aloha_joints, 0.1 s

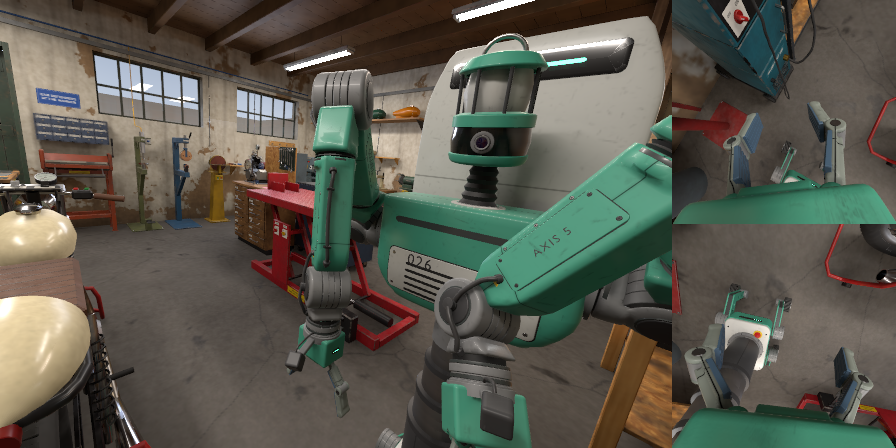R joints 144 -12 23 133 -32 -9 56, 332 -139 271, 4 0 -100, 3 -100 0, 116. L joints 140 5 44 133 -96 -65 149, 413 174 371, 52 36 -77, 57 -82 -1, 57. Torso joints 244. Base. Camera 661 173 709, -72 -65 -22, -68 73 8
[2.440, 0.089, 0.774, 2.319, -1.670, -1.136, 2.601, 0.49, 2.520, -0.213, 0.405, 2.316, -0.557, -0.164, 0.972, 1.00, 0.244, 0.000, 0.000, 0.000]

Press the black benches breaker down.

[2.442, 0.088, 0.777, 2.322, -1.670, -1.137, 2.605, 0.49, 2.524, -0.216, 0.405, 2.321, -0.557, -0.159, 0.973, 1.00, 0.244, 0.028, 0.005, 0.000]
